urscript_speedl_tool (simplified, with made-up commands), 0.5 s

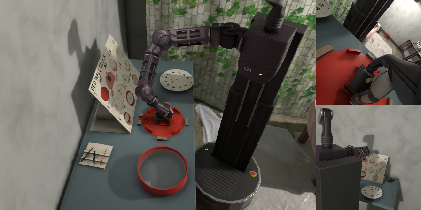R 38 1049 945, 0 100 0, 100 0 -6, 56, tips 13 4 104, 20 72 105, 5 72 105, -8 36 47, -19 35 43. Base. Camera 1092, 1 72 70, 100 -1 0

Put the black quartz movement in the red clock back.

speedl(in_tool([0.005, 0.005, 0.028, 0.02, 0.00, 0.02]), a=5)
rq_move(130)
set_thumb([0.007, 0.069, -0.030])
set_index([-0.002, -0.037, -0.008])
set_middle([-0.002, -0.033, -0.011])
set_ring([0.000, -0.002, 0.004])
set_little([0.000, -0.001, 0.003])
set_base([0.000, 0.000, 0.000])
